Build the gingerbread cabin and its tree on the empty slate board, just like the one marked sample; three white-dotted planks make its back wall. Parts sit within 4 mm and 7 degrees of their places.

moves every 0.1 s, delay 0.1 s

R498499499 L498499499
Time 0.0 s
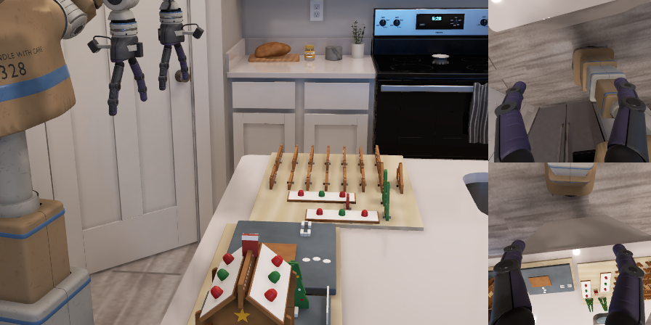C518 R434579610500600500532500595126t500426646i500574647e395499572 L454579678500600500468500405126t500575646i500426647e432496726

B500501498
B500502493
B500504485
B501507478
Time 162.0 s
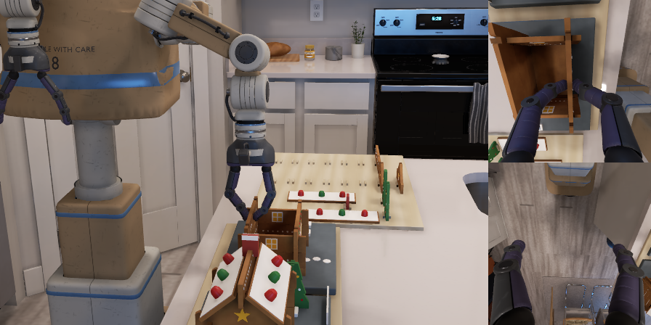C518 R389579578500600500599500485126t500426646i500574647e345499609 L500621544499599486401501514002t500510646i500491646e459525577

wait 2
Lt500494498i500510496
Lt500498499i500504499
Lt500501500i500499500
L499499501t500503500i500497500
Lt500505500i500495500
Lt500509500i500491500
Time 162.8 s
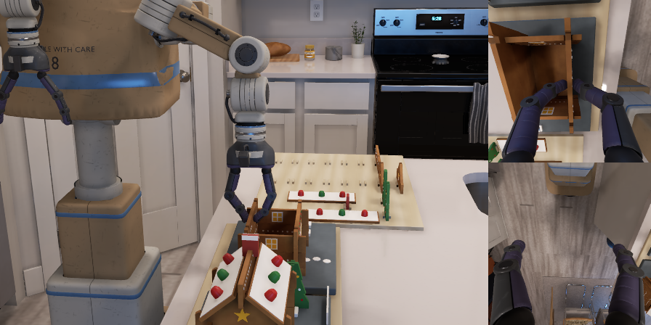C518 R389579578500600500599500485126t500426646i500574647e345499609 L500622544499599486401501514006t500512646i500490647e459526577

Lt500506500
Li500495500
L499496502
L499490502
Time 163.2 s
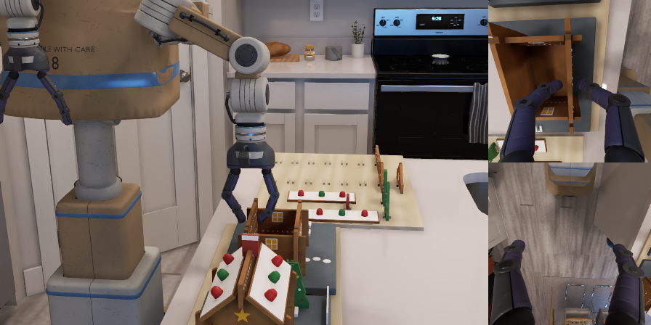C518 R389579578500600500599500485126t500426646i500574647e345499609 L500622544499599486401501514021t500519646i500482647e459526577

L500483503
L504481508500496501500
L509484514500490501500
L517487523500482500500
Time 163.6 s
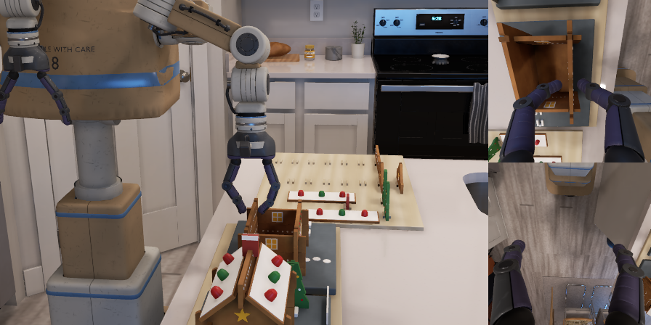C518 R389579578500600500599500485126t500426646i500574647e345499609 L501617545499599486401501512022t500519646i500481647e459522578

L524489531500476500500
L529491537501471500500
L532493541501467500500
L534494543500465500500e519492500
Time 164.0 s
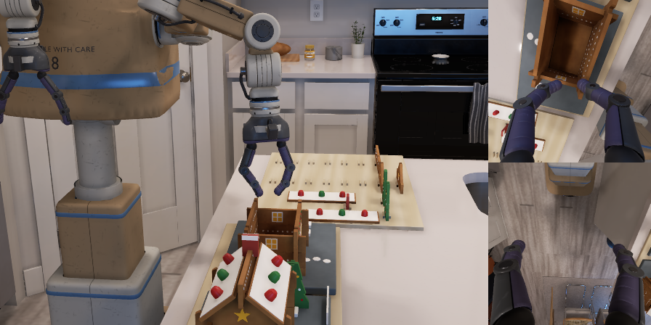C518 R389579578500600500599500485126t500426646i500574647e345499609 L511612558504599486403500477022t500519646i500481647e462518579

L534495543500466500500e525491501
L534496544501466500500
L534497543501466500500
L535498544501465499500
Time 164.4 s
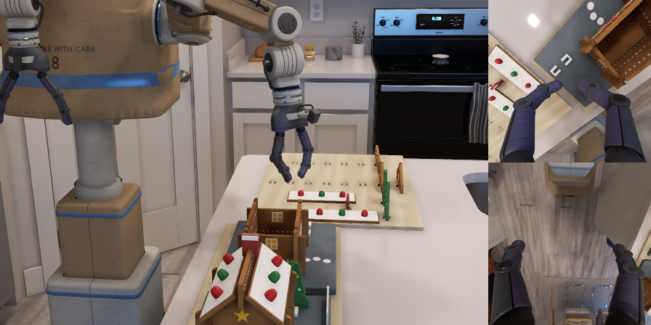C518 R389579578500600500599500485126t500426646i500574647e344499609 L526611577509599490427500432022t500519646i500481647e472514580

L534498543501466499500
L534498543500466500500
L534499543500466500500
L533501542500466500500
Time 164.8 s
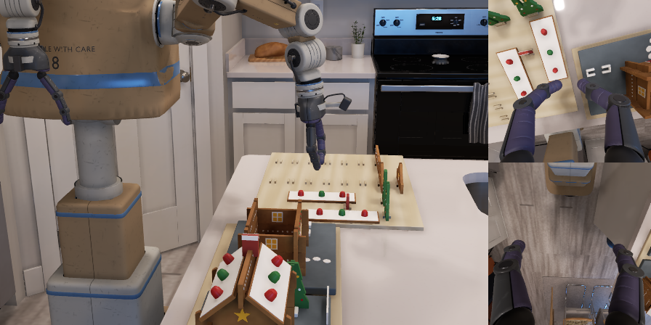C518 R389579578500600500599500485126t500426646i500574647e344499609 L541611596513599496473500404022t500519646i500481647e488514582

L534501542500466499500e538500515
L534501542501466499500
L535502543500465499500
L535503544500465499500
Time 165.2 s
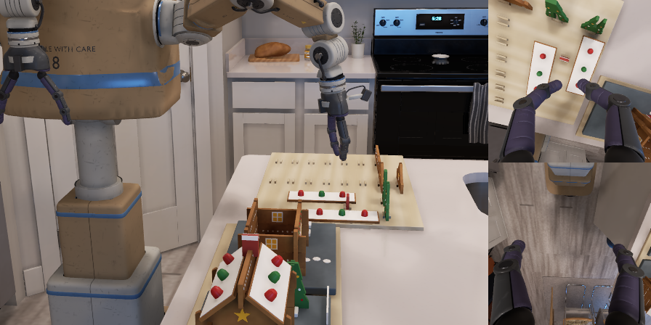C518 R389579578500600500599500485126t500426646i500574647e344499609 L556612615513599504524500403022t500519646i500481647e505514590

L534504542500467500500
L535505543500466500500
L535506543500466499500
L534509542500466499500
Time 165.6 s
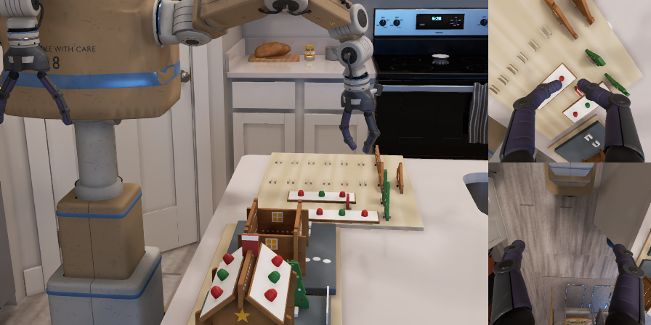C518 R389579578500600500599500485126t500426646i500574647e344499609 L571615635509599510570501429022t500519646i500481647e523518604

L533511540500467499500
L528513535500472499500
L522516529500478498500
L513516518500486498500
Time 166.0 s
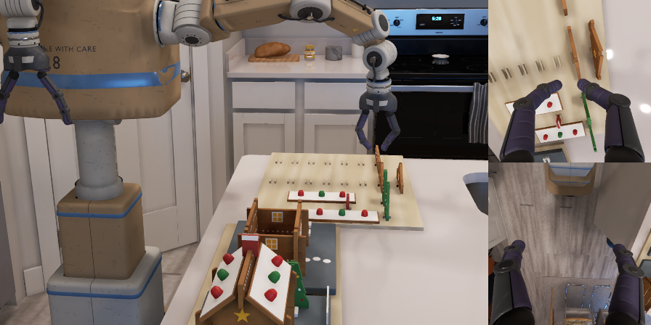C518 R389579578500600500599500485126t500426646i500574647e344499609 L585620652503599513595501470022t500519646i500481647e536525624

L507514510500492499500
L503507504
L500501502500499499500
hold
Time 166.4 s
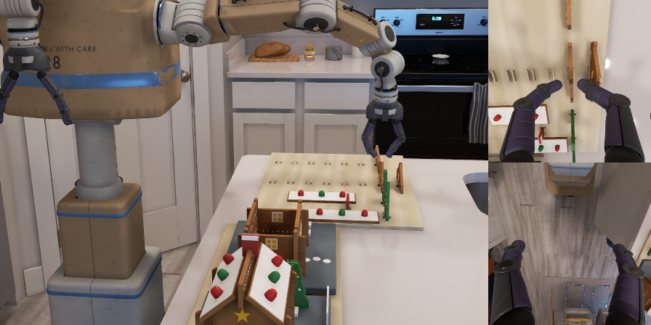C518 R389579578500600500599500485126t500426646i500574647e344499609 L589627658501599514599501484022t500519646i500481647e540531631

hold
L499503500
L499509499
L499514500499501500500
